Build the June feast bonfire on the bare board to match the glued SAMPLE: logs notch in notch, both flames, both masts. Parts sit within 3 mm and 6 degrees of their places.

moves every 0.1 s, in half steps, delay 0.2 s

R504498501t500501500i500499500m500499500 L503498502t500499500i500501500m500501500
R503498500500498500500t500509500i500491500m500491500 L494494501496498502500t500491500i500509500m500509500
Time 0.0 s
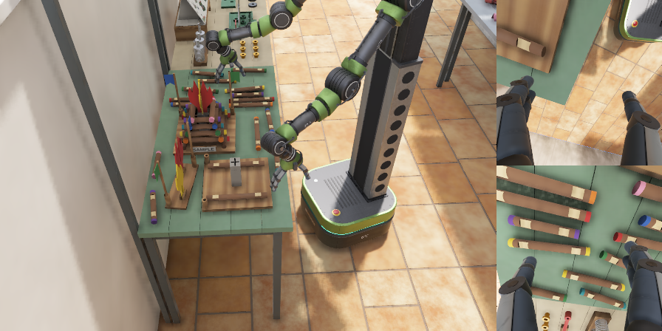C545 R463813730500600500406500467126t500425646i512574647m488574647e529729727 L529813542500600500594500533126t500575645i512426647m488426647e579729586

R500496497497496500500t500512500i500488500m500488500 L483490500492494504500t500488500i500512500m500512500
R494492491496490499500t500511500i500489500m500489500 L462482502484488508500t500489500i500511500m500511500
R490488486494484501500t500510499i500490499m500490499 L439472503476480513500t500489500i500511500m500511500
R485484480492478501500t500511500i500489500m500489500 L418460508470472515500t500489500i500511500m500511500
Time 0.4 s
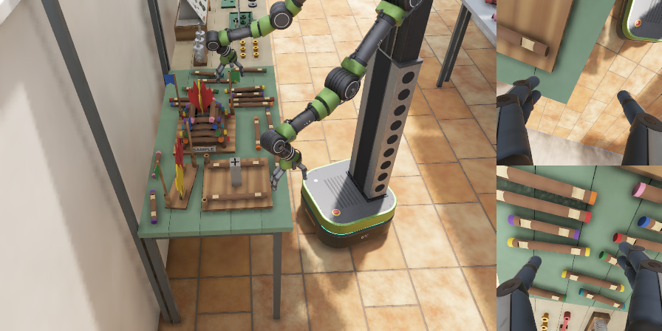C545 R463813730500600499406500465112t500435646i512564647m488564647e529729727 L528812542499600497594502535112t500566646i512436647m488436647e579730587

R481482474489472502500t500511500i500489500m500489500 L402450514466466520500t500489500i500511500m500511500
R479478471487468501500t500512500i500488500m500488500 L396440522465462524500t500489500i500511500m500511500
R480476469487466498500t500511500i500489500m500489500 L396436532467458526500t500489500i500511500m500511500
R485476470488468499500t500511500i500489500m500489500 L402434541471456526500t500489500i500511500m500511500
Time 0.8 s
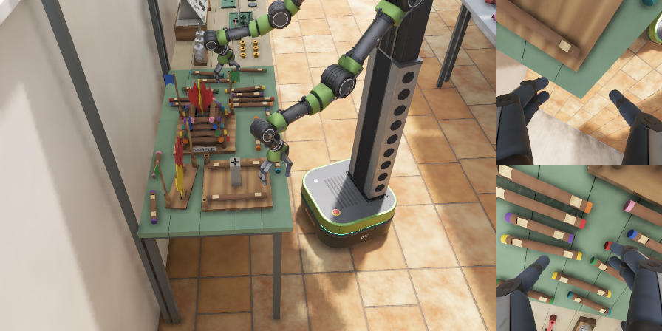C545 R460810726500600494412497453087t500447646i512551647m488551647e527727726 L512805543491597478585519549087t500553646i512449647m488449647e575729590

R489478475491470499500t500511500i500488500m500488500 L405432548475456529500t500489500i500511500m500511500
R494482481493478500500t500512500i500488500m500488500 L412430555479456529500t500489500i500512500m500512500
R496488488494484498500t500512500i500488500m500488500 L417428561484454530500t500488500i500512500m500512500
R500492493t500512500i500488500m500488500 L425428572489452529500t500488500i500512500m500512500
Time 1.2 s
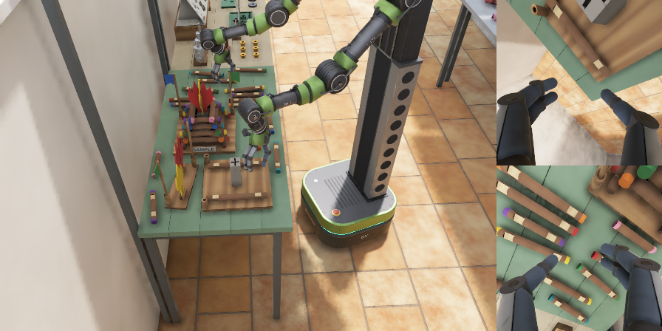C545 R456807721503599488423495437060t500461646i512538647m488538647e524724724 L494794549485589458566541563061t500540646i512461647m488461647e570728597

Rt500504499i500496499m500496499 L430428581494452530500t500496499i500503499m500503499
Rt500512497i500490498m500490498 L437430588496454529500t500488497i500509498m500509498
Rt500504499i500497499m500497499 L444434593500454527500t500497499i500502499m500502499
Rt500512497i500491498m500491498 L450436597505456528500t500490498i500508499m500508499
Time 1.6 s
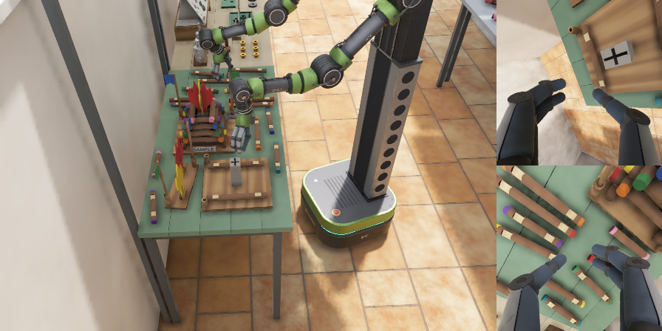C545 R456806719505599486426494433037t500472645i512527646m488527646e523723723 L480781562484583447537555575039t500529645i512472647m488472647e566726604

Rt500498501i500501501m500501501 L457438602509456526500t500501501i500501501m500501501
Rt500505499i500496499m500496499 L463440604513458524500t500495499i500504500m500504500
Rt500495502i500503501m500503501 L468442607517458522500t500503502i500499501m500499501
Ri500502501m500502501 L473444611518460520500t500503501
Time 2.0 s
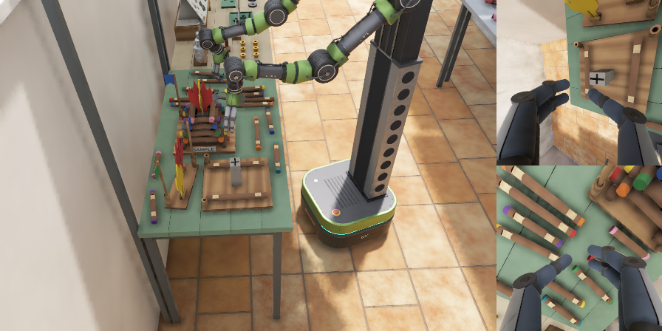C545 R456806719505599486426494433025t500480644i512521646m488521646e523723723 L471770579485582445506556582027t500522644i512477646m488477646e563725611

L479448613521462519500
L485452607520466517500
L491456599522470513500
L495464580517476510500
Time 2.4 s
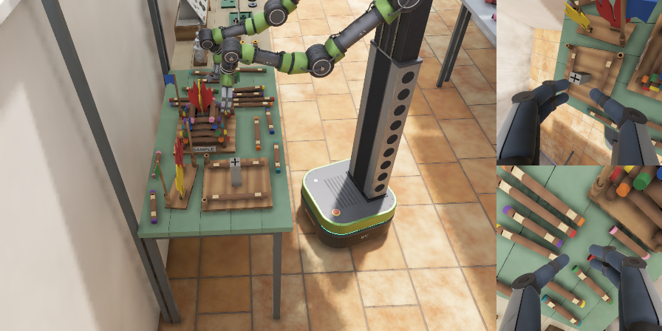C545 R456806719505599486426494433030t500476645i512523647m488523647e523723723 L465759602488587452476545586030t500524645i512477647m488477647e560724620

L497474559514484508500
L500484534509490504500
hold
hold
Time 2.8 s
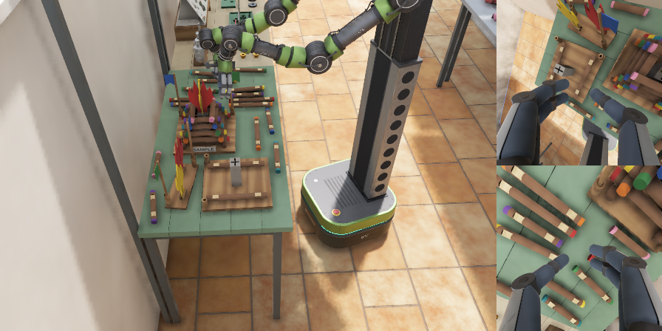C545 R456806719505599486426494433030t500476645i512523647m488523647e523723723 L464755613489590458464536586030t500525645i512477647m488477647e560723623

hold
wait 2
R506496499
R508494499 L507498497
R508492499
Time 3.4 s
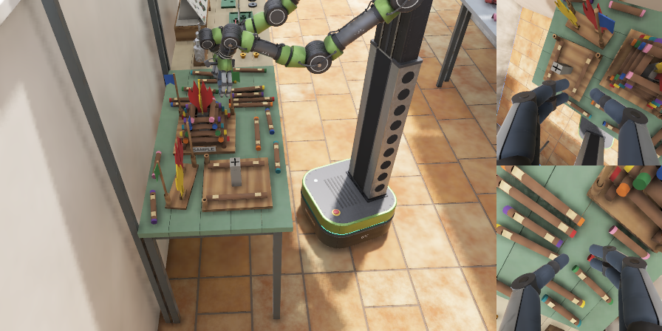C545 R456806719505599486426494433030t500476645i512523647m488523647e523723723 L464754614489591459463534586030t500525645i512477647m488477647e560723624

R508494499 L507498497
hold
hold
hold
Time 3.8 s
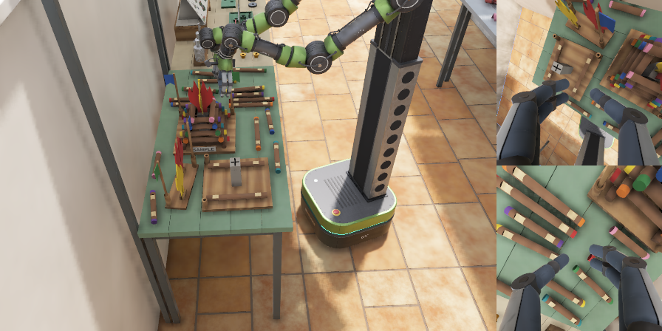C545 R456805719504599486426494433030t500476645i512523647m488523647e524724723 L464754614489591459463534586030t500525645i512477647m488477647e560723623

hold
B504501497
B511502492
B520503486
B527503482
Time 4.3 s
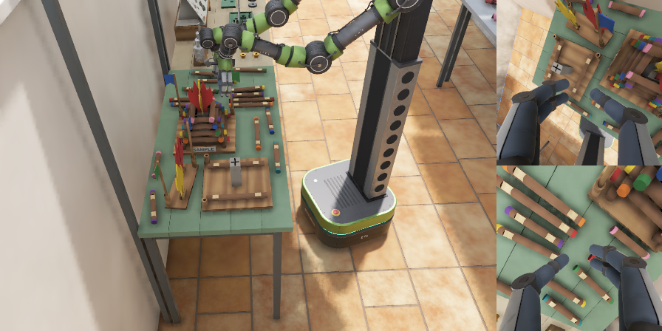C545 R456805720504599486425493434030t500476645i512523647m488523647e523724723 L463754615489591459464534587030t500525645i512477647m488477647e558723623

B533504478
B538505474
B543506470
B546506468
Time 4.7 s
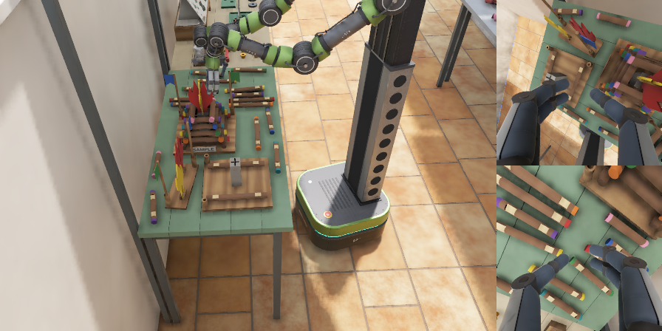C545 R447805724504599485422494438030t500476645i512523647m488523647e516723723 L448754619487591460469534589030t500525645i512477647m488477647e546723622

B547505467
B548505467
B548506467
B546506468
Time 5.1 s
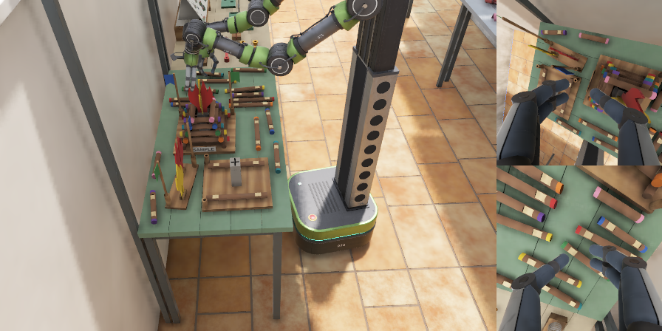C545 R434805733502599485416494446030t500476645i512523647m488523647e503724726 L425754628483591462478534591030t500525645i512477647m488477647e524723622

B543505470
B538505474
B533505477
B527504481
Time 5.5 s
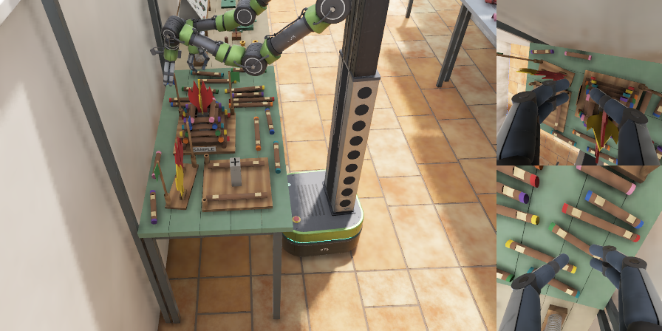C545 R421806743501599485411494454030t500476645i512523647m488523647e490724729 L402755639480591463486534593030t500525645i512477647m488477647e500723624

B520502486
B512501491
hold
hold
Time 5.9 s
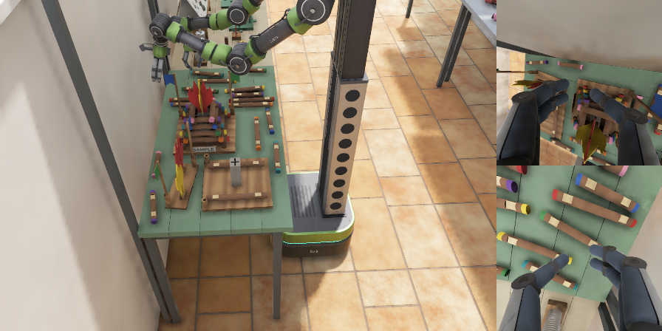C545 R415806749500599485409494459030t500476645i512523647m488523647e482725732 L391755646478591464491534593030t500525645i512477647m488477647e486724626

hold
hold
hold
hold
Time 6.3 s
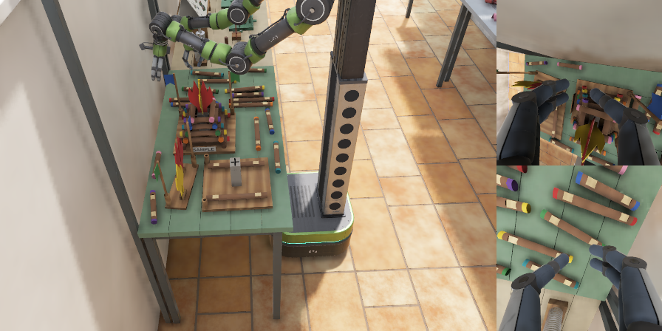C545 R416805750500599485409494459030t500476645i512523647m488523647e481725732 L391754647477591464491534593030t500525645i512477647m488477647e485724627

hold
hold
hold
L507496497
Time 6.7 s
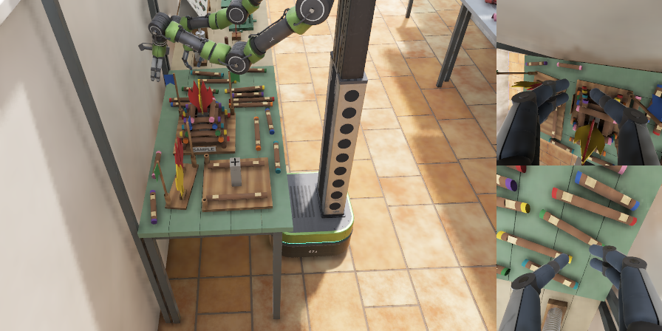C545 R415806749500599485409494459030t500476645i512523647m488523647e481724732 L390754647478591464491534593030t500525645i512477647m488477647e485723627

hold
hold
hold
R504502498 L501504498
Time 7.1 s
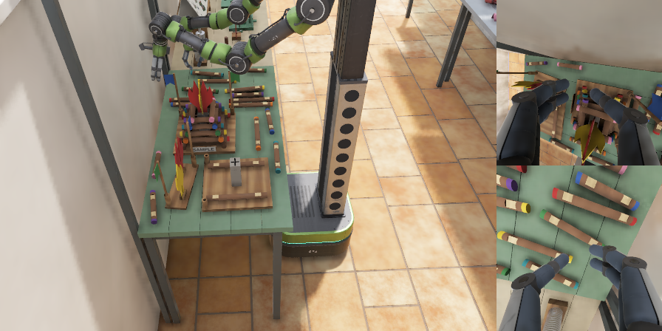C545 R415805749500599485409494459030t500476645i512523647m488523647e481724732 L391754647477591464491534593030t500525645i512477647m488477647e485723627

R504514498e494510501 L504516498e497514500
R504532498e493528500 L504534498e497532500
R504550498e492540501 L504550498e497546500
R504558498e486538502 L502558497e497550500
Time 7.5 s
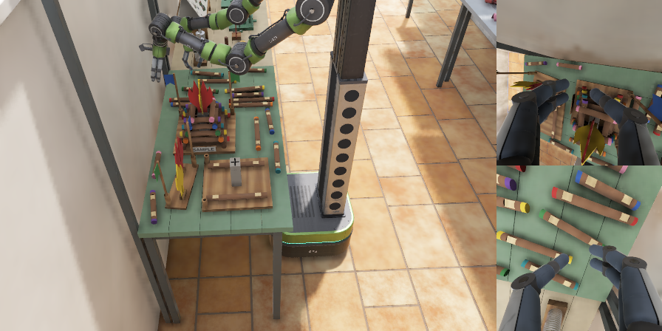C545 R415807749500599485409494459030t500476645i512523647m488523647e481724732 L391756647477591465491534593030t500525645i512477647m488477647e485724627

R501556498e489538502 L502556497e497548500
R502550497e492542501 L502552497e497548500
R504536498e498550499 L504540498e494546501
R504520498e500536500 L504522498e494530501
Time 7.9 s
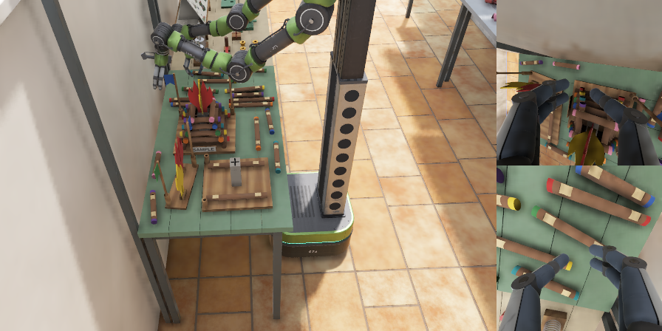C545 R415818749500599485409494459030t500476645i512523647m488523647e480732732 L391766647478591464491534593030t500525645i512477647m488477647e485733627

hold
R504498498
hold
hold
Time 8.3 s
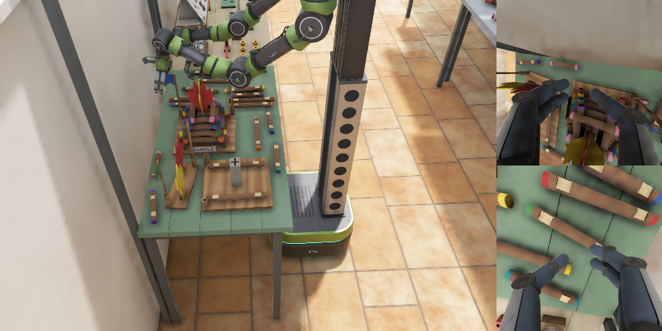C545 R415822750500599485409494459030t500476645i512523647m488523647e481740732 L391770647477591464491534593030t500525645i512477647m488477647e485740627

hold
R504498498500500503500 L503500482
R505498496501498506500 L505500465
R506498495501498508500 L509502435500498500500
R505496493502496511500 L514502412503496500500
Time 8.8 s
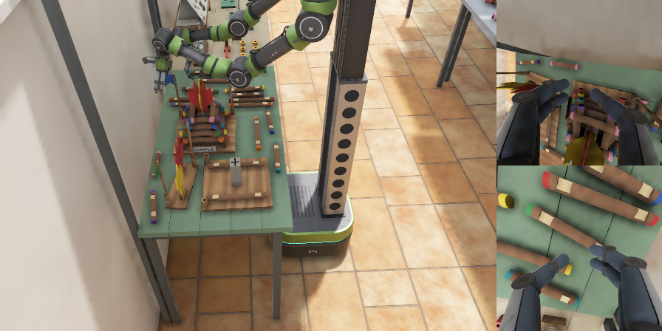C545 R415822749499599485409493459030t500476645i512523647m488523647e482742732 L391770646477591464491534593030t500525645i512477647m488477647e485740625

R505496489502494511500 L518502388504490498500
R507498483502488511500 L520502375504486498500
R510500468504474505500 L525504368505482496500
R511502456505460496500 L529504366505480496500
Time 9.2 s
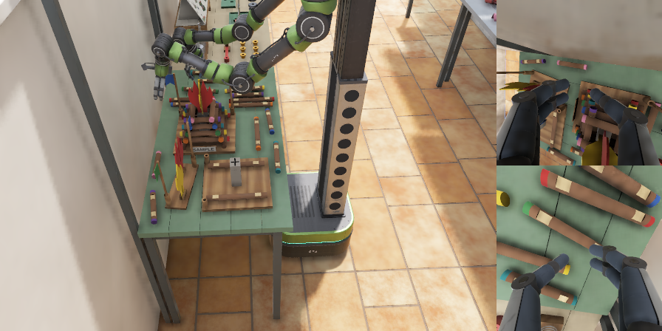C545 R416822749494599486411489457030t500476645i512523647m488523647e486746731 L393771633478591465489533594030t500525645i512477647m488477647e487743620

R511502447506442492500 L533504367507480497500
R513502443506430495500 L535504368507478497500
R513504443504422501500 L538504370508476496500
R515506444505418506500 L543502371508474496500
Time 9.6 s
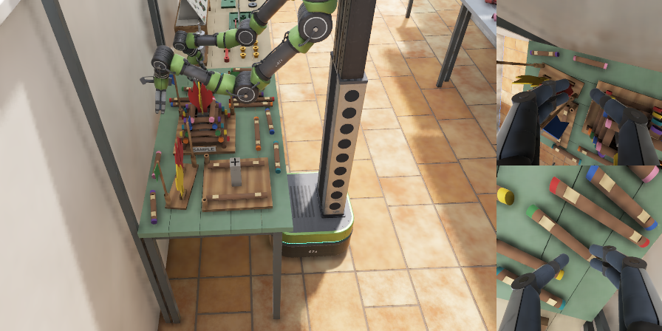C545 R417822742497599487422490438030t500476645i512523647m488523647e489749726 L397772610484593466479530593030t500525645i512477647m488477647e490748609

R514508446503418510500 L546504373508474496500
R515512447502418511500 L550502374508474499500
R514520449500426510500 L552504375510472497500
R512526455500436507500 L555504377510472497500
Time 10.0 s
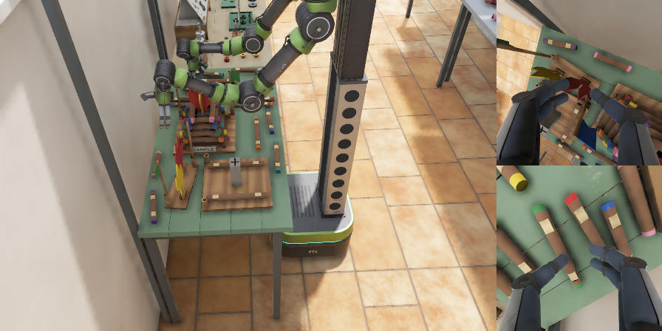C545 R419823732501599490461491409030t500476645i512523647m488523647e498756719 L404773587491595469466526590030t500525645i512477647m488477647e494750599

R510532468499458504500 L557504379510472497500
R506534485 L560504381510472500500
R503524495499494502500 L563504383510470500500
R503512500 L568504384510470500500
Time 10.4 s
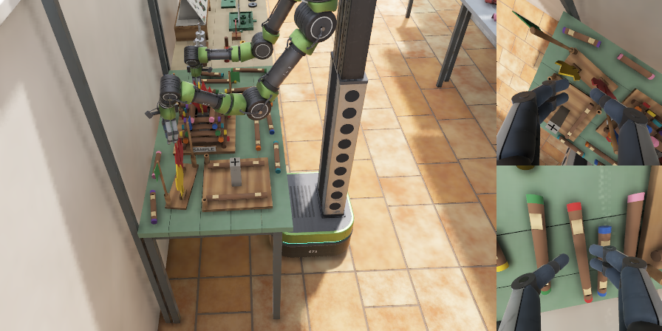C545 R421828724501600490500490400030t500476645i512523647m488523647e507761716 L414774565497597474451521585030t500525645i512477647m488477647e499752589

R502502501499500502500 L571502386510470500500
L576502387509472501500
L578504391509472501500
L579504392509472501500
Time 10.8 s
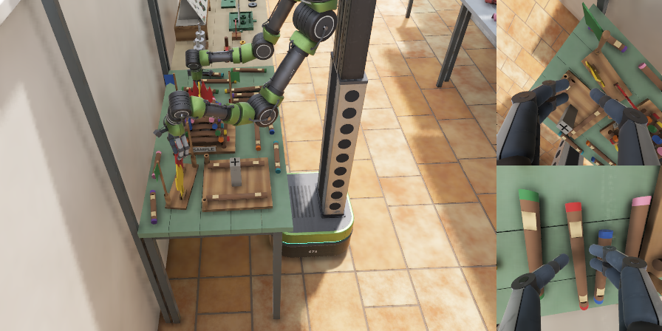C545 R421831724501599490503490401030t500476645i512523647m488523647e507761715 L425775544501598481437516576030t500525645i512477647m488477647e504753580

L583504394509472501500
L584504395509472501500
L587504398509472501500
L591504400508474503500
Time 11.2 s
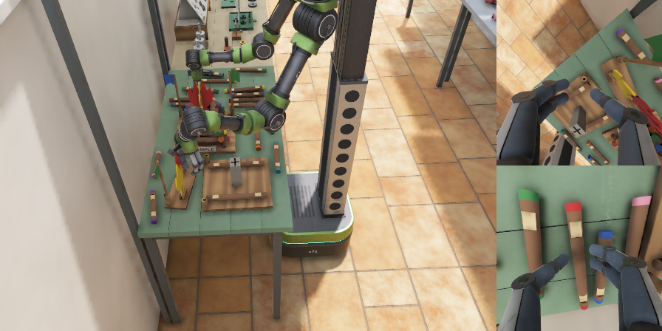C545 R421831724500599489503489401030t500476645i512523647m488523647e507761715 L439776525503599487424511565030t500525645i512477647m488477647e511754572

L594502402508476503500
L596502404507476505500
L598502407507478505500
L598504410505478503500
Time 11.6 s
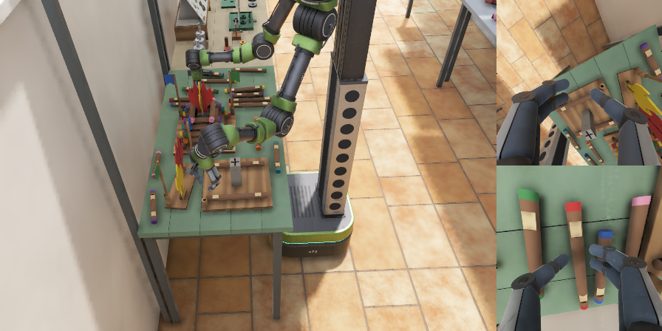C545 R421831724500599489503489401030t500476645i512523647m488523647e507761715 L454777507503600493415506552030t500525645i512477647m488477647e518753564

L602504415506482502500
L603504417505482503500
L599502423503486502500
L589502433502490501500
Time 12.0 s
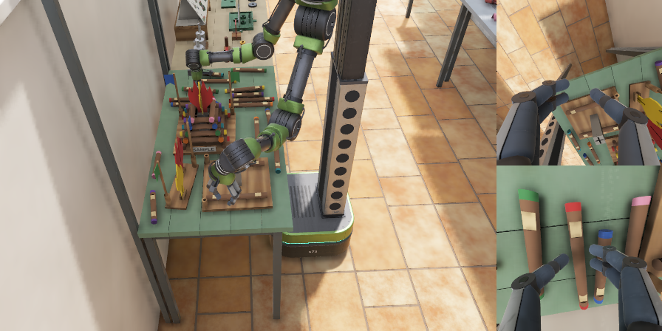C545 R421831723500599489503489401030t500476645i512523647m488523647e507761715 L471778490501600498409502540030t500525645i512477647m488477647e525751556

L572500451
L550498467
L529498484
hold
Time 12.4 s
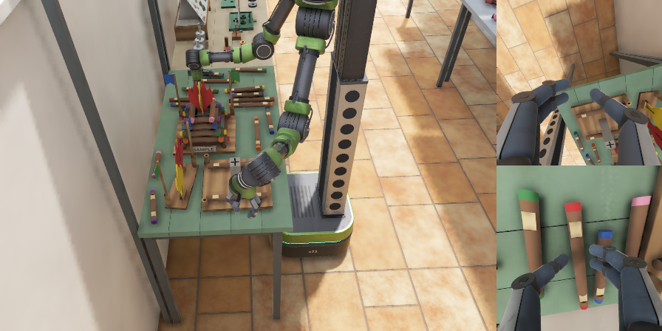C545 R421831723500599489503489401030t500476645i512523647m488523647e507761716 L487778478500600500406500534030t500525645i512477647m488477647e532749550

hold
hold
hold
hold
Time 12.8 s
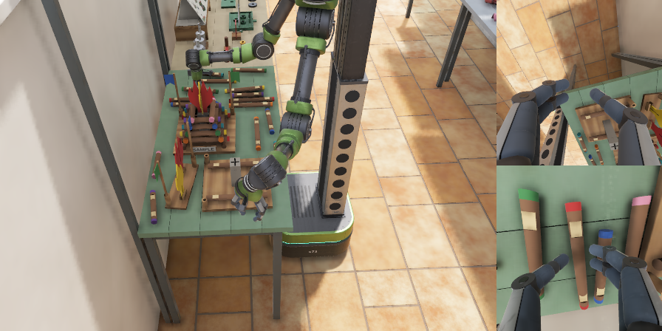C545 R421831724500599490503490401030t500476645i512523647m488523647e507761716 L491779475500600500406500534030t500525645i512477647m488477647e533748548

hold
hold
hold
R499500504 L501498506
R499502504 L501498508
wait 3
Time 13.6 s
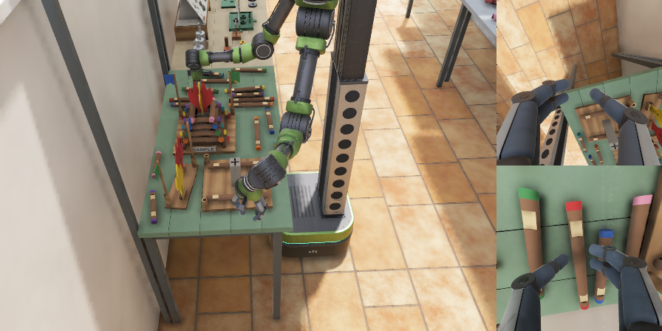C545 R421831724500599490503490401030t500476645i512523647m488523647e507761716 L490779476500600500406500534030t500525645i512477647m488477647e533748549

hold
R500508503
R500520503
R500534503
R500540503
